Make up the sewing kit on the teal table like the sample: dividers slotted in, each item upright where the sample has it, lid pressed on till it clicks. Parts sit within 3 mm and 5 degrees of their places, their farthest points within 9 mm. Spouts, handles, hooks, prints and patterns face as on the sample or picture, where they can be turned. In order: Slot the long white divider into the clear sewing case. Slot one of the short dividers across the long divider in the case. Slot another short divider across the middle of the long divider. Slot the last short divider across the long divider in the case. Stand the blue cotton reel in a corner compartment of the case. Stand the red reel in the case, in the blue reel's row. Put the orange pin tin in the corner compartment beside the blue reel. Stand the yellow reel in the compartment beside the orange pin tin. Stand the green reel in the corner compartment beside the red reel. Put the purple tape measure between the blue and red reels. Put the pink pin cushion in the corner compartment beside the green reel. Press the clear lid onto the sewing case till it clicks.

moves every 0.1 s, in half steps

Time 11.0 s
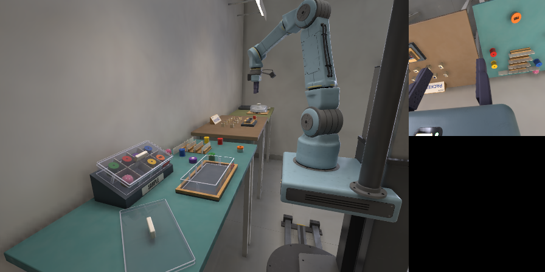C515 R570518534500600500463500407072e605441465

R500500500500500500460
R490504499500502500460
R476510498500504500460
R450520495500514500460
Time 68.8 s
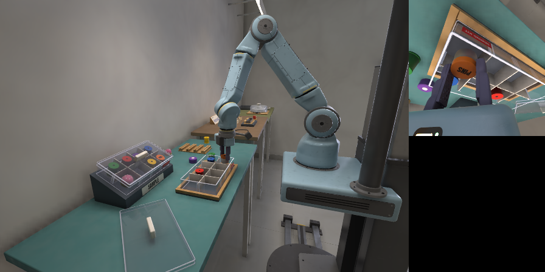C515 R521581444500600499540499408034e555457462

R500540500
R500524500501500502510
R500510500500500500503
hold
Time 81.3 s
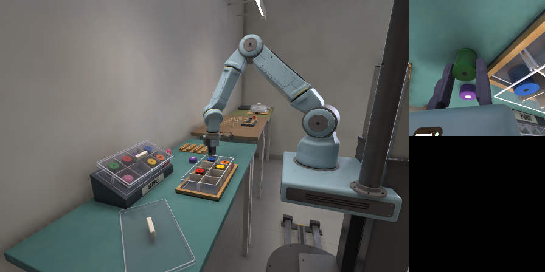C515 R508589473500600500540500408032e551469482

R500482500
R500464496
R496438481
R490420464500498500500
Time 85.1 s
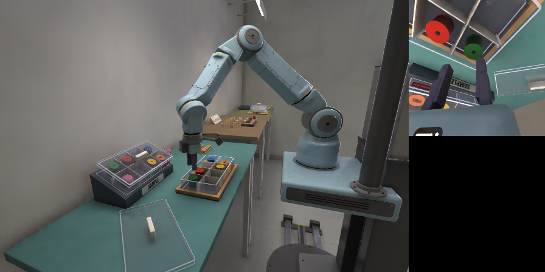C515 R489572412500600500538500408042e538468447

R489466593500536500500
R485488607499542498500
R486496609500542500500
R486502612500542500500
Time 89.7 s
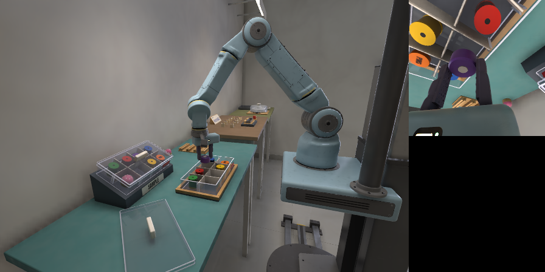C515 R494576437500600500408500460039e546462447

R499532503
R501546502
R502550499
R500540500
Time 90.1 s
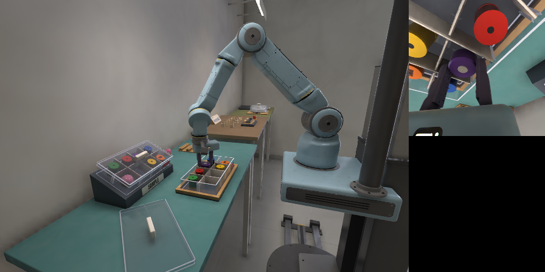C515 R494585438500600499408499460039e540466447

R500524500499500498510
R500510500500498500503
hold
R500500500500500500500
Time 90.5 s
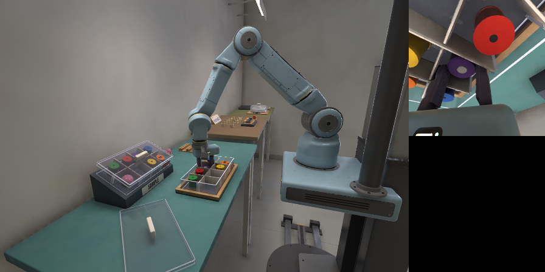C515 R494588438500600499408500460042e538468447

hold
hold
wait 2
R500484500
R498466501
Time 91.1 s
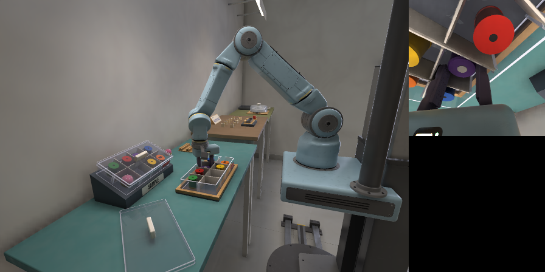C515 R494587438500600499408500460042e539468447

R492442510500496500500
R481428523500488500507
R464442548499474503500
R447470572500462504500
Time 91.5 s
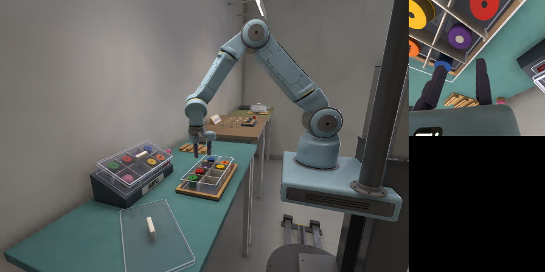C515 R490574443499600499413499451049e545463451

R435492586501456506500
R435498586503454505500
R435500586503454505500
R435500586503454505500e479546566
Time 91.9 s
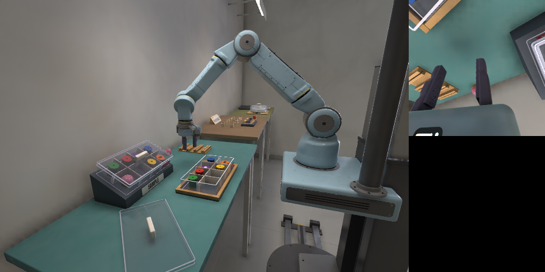C515 R476572461496600500434497425049e541470464

R435500586503454505500
R435502586503456505500
R434502584504456507500
R438506582506456506500
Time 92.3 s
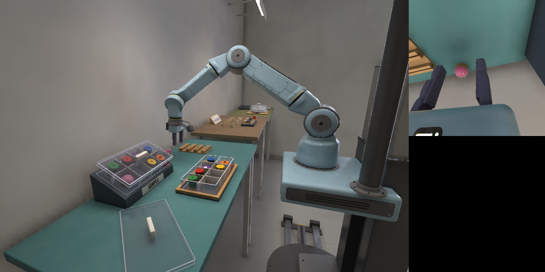C515 R461572480492600500463497407049e536481477

R439516581505456504500
R445528571505460504500
R466534544505474504500
R486534515
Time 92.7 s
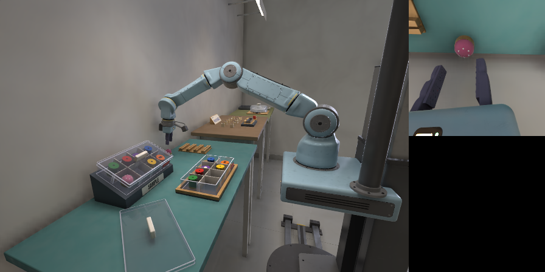C515 R450578495489599500490499400049e531495484

R496520500
R497508499500500500500
R500500500
hold
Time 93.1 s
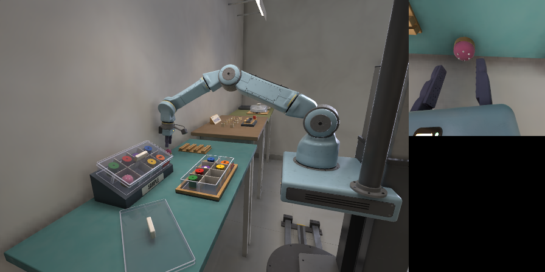C515 R450580495489599500491499400049e530497484

R500502500
R500512500500496500500
R497526499500494500500
R496538500
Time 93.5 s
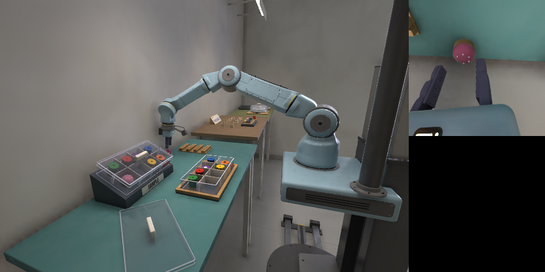C515 R449583495489599500494499400049e529499485

R496544500
R497536502
R496522505
R499510505
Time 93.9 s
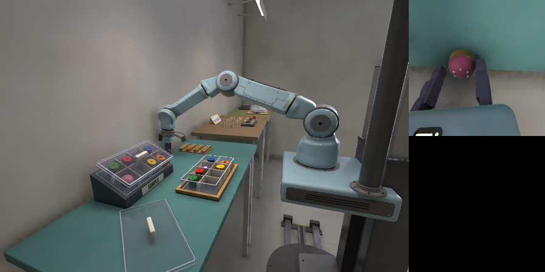C515 R449590495489599500494499400049e527504485

hold
hold
R499500498500500500486
hold
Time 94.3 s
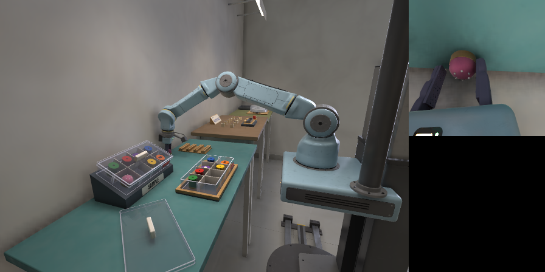C515 R448591496489599500494499400049e527504485

R500500500
hold
hold
hold
hold
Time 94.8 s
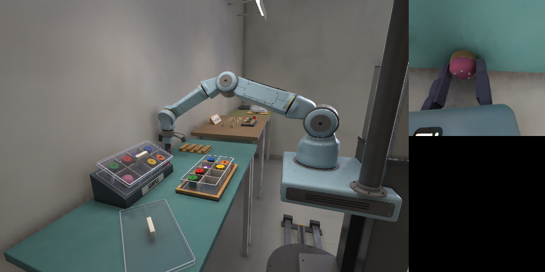C515 R448591496489599500494499400037e527504485

R500500500500500500495
hold
hold
R500498500
R500484500
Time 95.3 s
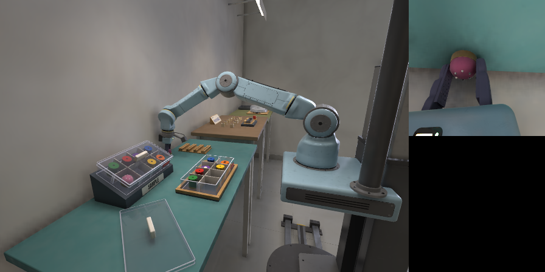C515 R448591496489599500494499400036e527504485

R502466499
R509440488500496500500
R517424471500490500500
R531430446500488500500e531428486
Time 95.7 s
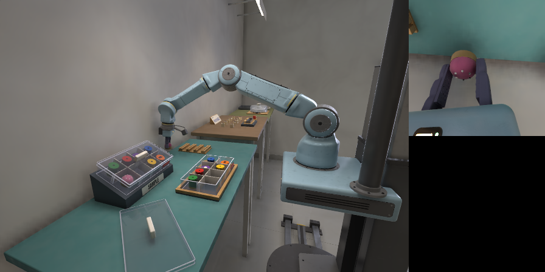C515 R450579493488599500497500400036e530495484

R543456425501488497500e533430480
R549478412501486497500
R552492408499486498500
R553500407499486498500
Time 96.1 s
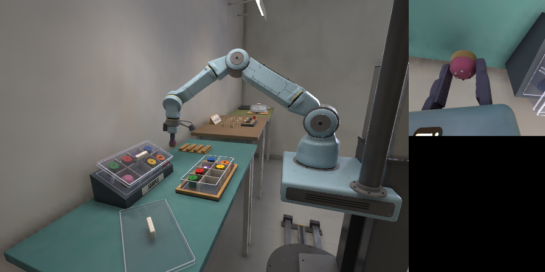C515 R461573475490599499507500400036e537481478

R553500410500486500500
R553500407500486500500
R553500407501486497500
R552500405501486497500
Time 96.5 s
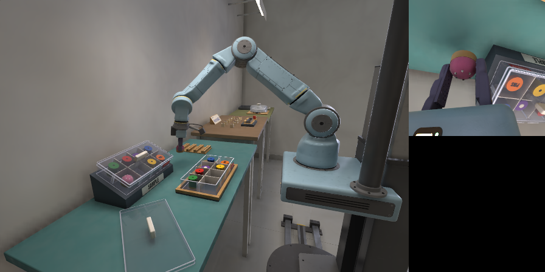C515 R473573455490600499518500402036e541472470

R551500406499488498500
R552500408499488498500
R553500407501486497500
R553500407501486497500
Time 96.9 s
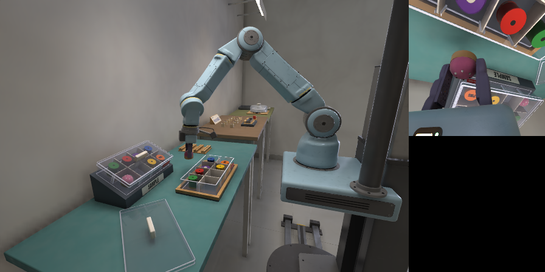C515 R485573435492600498527500404036e543466459

R552500408499486498500e509482457
R552500408499486498500e507486458
R553500410500486500500e509486453
R552504408499486498500
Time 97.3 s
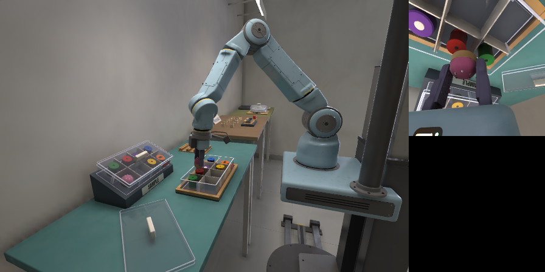C515 R496573415493600497537500407036e545462449

R548508417499488498500
R534514440502492499500
R519518465500496500500
R508514486
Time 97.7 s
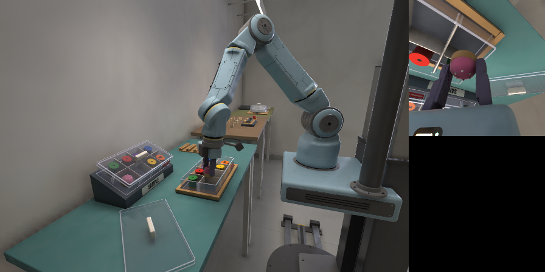C515 R504576401494600497543500410036e545462440

hold
hold
hold
R498514501
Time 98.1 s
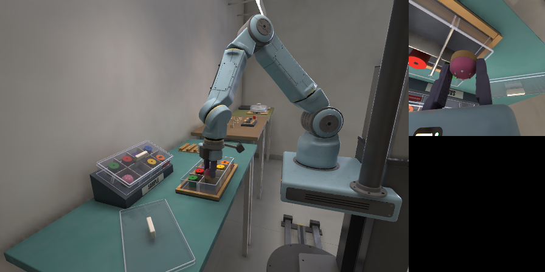C515 R504576401494600496543499410036e545462440

R497530502502498499500
R498544501
R500550500
R500540500
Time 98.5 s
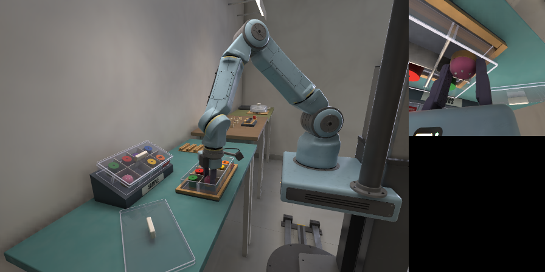C515 R504585401494600497544500410036e540467437

R500524500500500500510
R500510500500500500503
hold
hold
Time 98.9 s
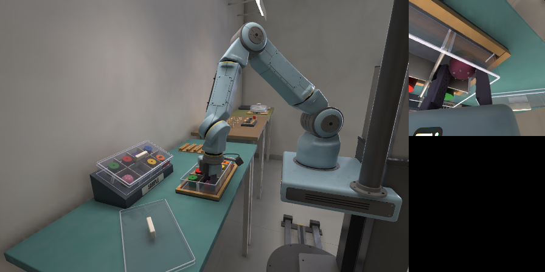C515 R504588401494600497544500410039e538469435

hold
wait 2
R500484500
R499464498
R495440491501492502500
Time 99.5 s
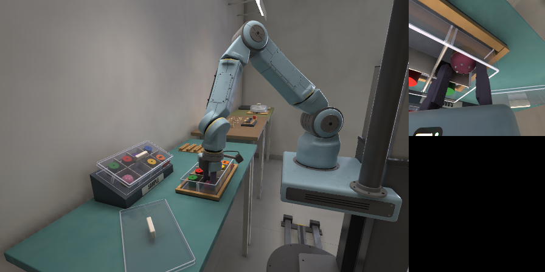C515 R504584401494600497544500410039e540467437

R484428482501482502483
R468442463500464500500
R452470447502444499500
R444490438504436500500
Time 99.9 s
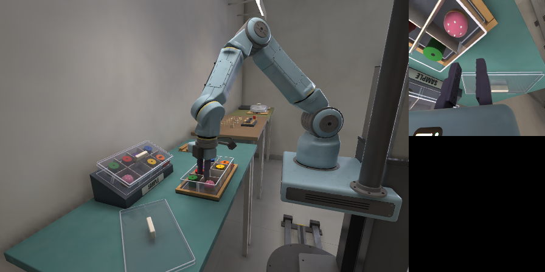C515 R497573393495600496566501425022e541466439

R445498435503434501500
R445500435503434501500
R443502436503434501500
R445500435504434500500
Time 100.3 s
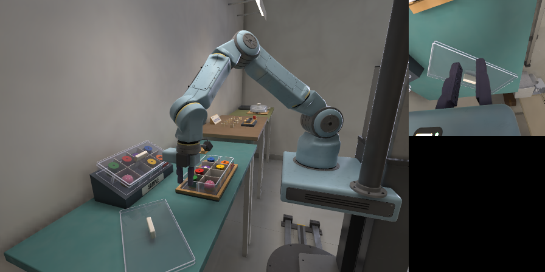C515 R485572379496600497594502465022e531477434

R443500436503434498500
R443502436503434498500
R444506438503434501500
R447516439503438501500
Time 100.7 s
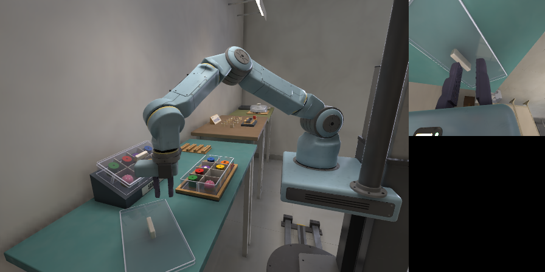C515 R473573365499600498599501514022e524490424

R452524445503442498500
R469532465503462498500
R485530483500482500500e488540484
R493518497
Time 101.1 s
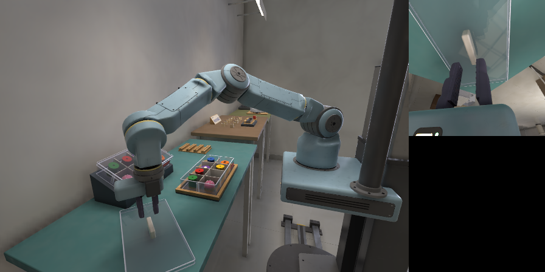C515 R466579357501600500591500542022e520503414

R497506499
hold
hold
R501512502
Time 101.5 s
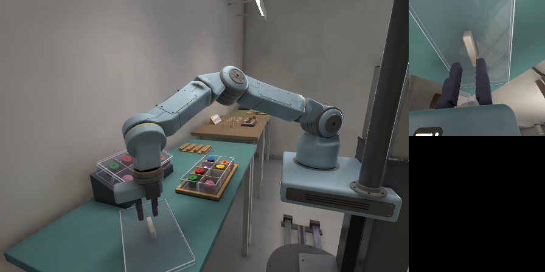C515 R466580357500600499591500542022e519504414

R501526502
R499538503502500499500
R498542501
R498534497
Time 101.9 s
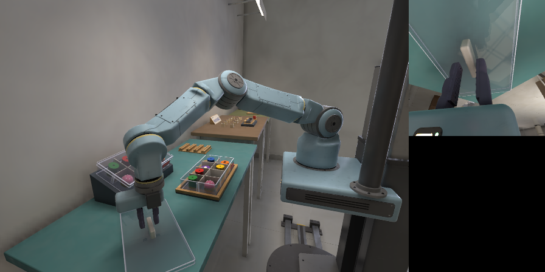C515 R466587357501600500591499542022e518508414

R496522498
R497508499
hold
R500500500500500500477
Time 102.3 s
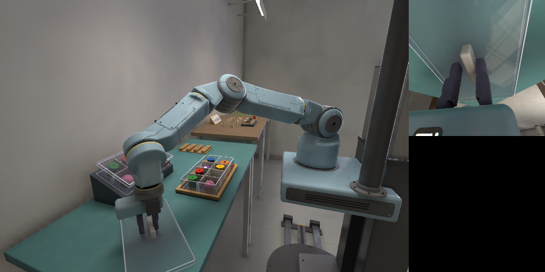C515 R466590357501600500591499542022e518510413

hold
hold
hold
hold
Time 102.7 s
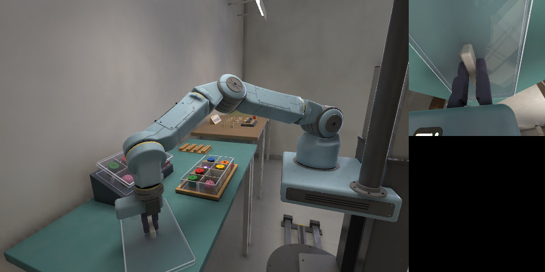C515 R465590357501600500591500542011e518510413

hold
R500498500
R500484500
R500464500
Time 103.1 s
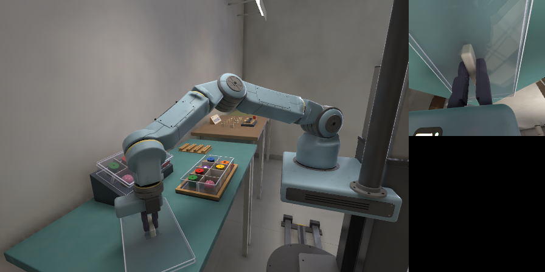C515 R465587357501600500591499542011e518509413

R500434500500502500500
R501408502500506500500
R504394507500514500500
R509396515500522500500e521440520
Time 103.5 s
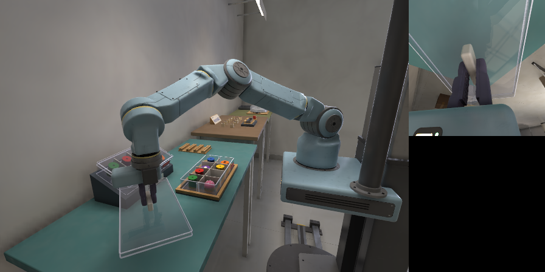C515 R466568358500600500593500535011e522499414

R520410537500524500500
R534430559500524500500
R543462579500524500500
R549488589500524500500
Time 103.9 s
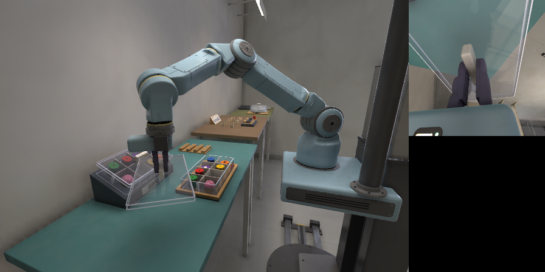C515 R474556372500600500598500518011e527483426

R553500594500524500500
R553500594500522500500
R553500594499522498500
R553500594499524498500e546454568
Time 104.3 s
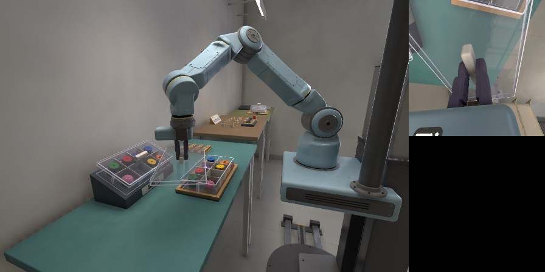C515 R485556393500600499600500500011e536470443

R554498593502524499500e549458562
R552498593502524499500
R552500593500524500500
R552502593500522500500
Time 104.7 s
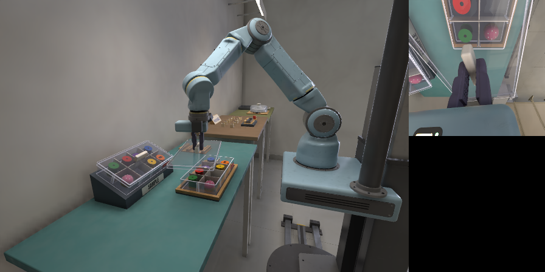C515 R496556413500600500598500482011e548461455

R552512590500524500500
R546530580500524500500
R532560557500520500500
R516580530501516497500
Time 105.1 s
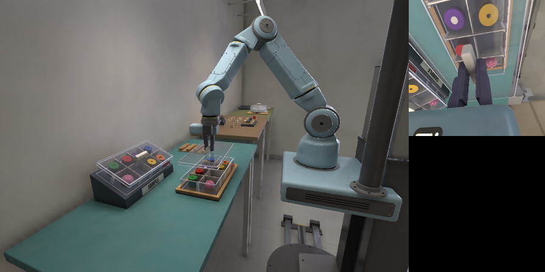C515 R505565428500600499594500466011e555457462

R505570511
R502546503500502500500
R502522499
hold
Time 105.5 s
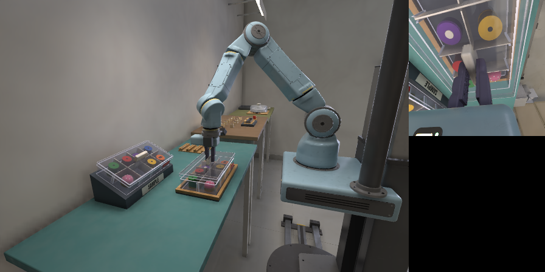C515 R505574429500600499593499464011e549462462

hold
hold
R498506501
R497514502502502499500
R498520501
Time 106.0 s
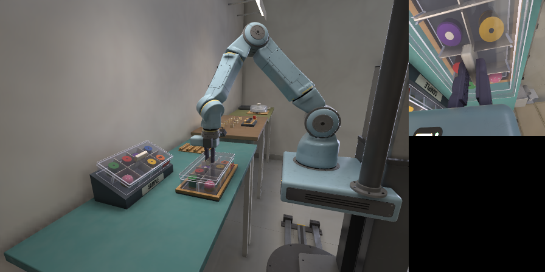C515 R505576429501600500593499463011e547463462

R500520500
R501520502
R500520500
R500522500
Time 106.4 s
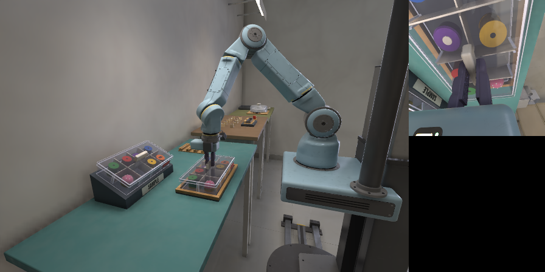C515 R505579429500600500593500463011e545465461

R500526500
R500528500
hold
hold
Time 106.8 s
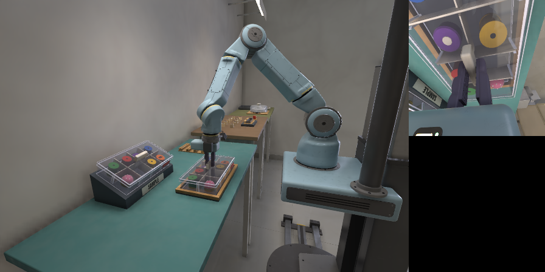C515 R505579429500600500593500463011e545465460

R498526501499500498500
hold
R498518501
R498512501
R498506501
R498502501500500500510
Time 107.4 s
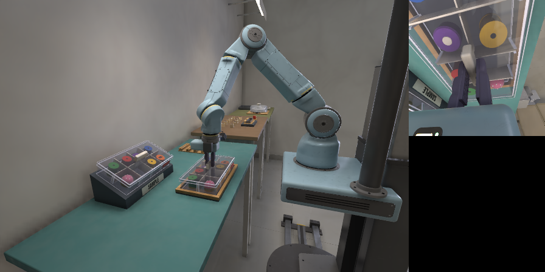C515 R505579429500600500593500463011e545465461

R498500501500500500509
hold
R498500501
R498498501500500500535
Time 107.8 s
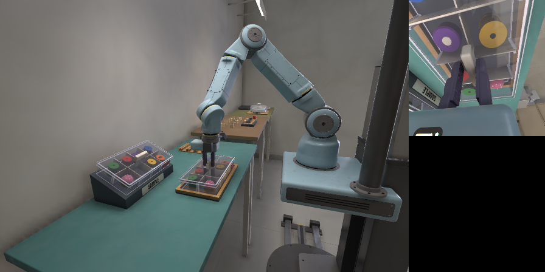C515 R505579429500600500593500463020e545465461

R500484500
R502464499
R502436499e539470511
R503420501
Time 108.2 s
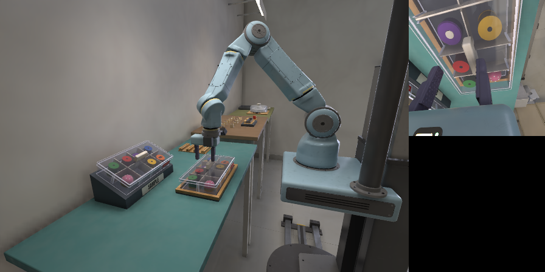C515 R505572429500600500593500463055e550461462

R503430501
R501454497
R499478498
hold
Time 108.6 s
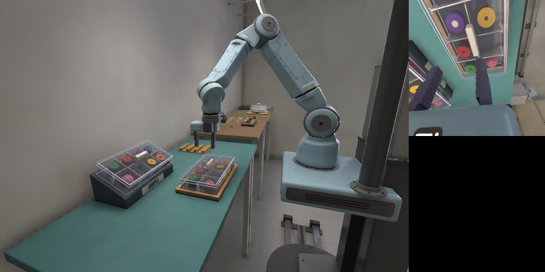C515 R505561429500600500593500463055e557456462

hold
hold
hold
hold
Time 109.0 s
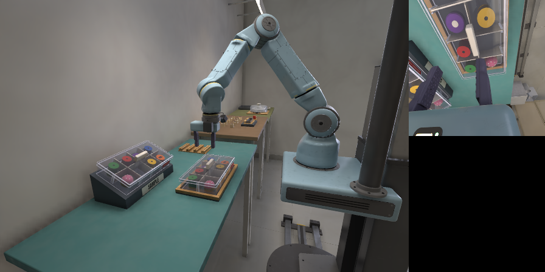C515 R505561429500600500593500463055e557456462

hold
hold
hold
hold
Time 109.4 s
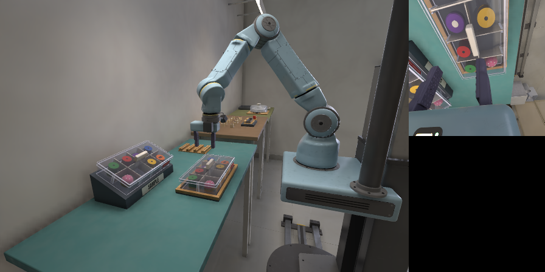C515 R505561429500600500593500463055e557456462

done
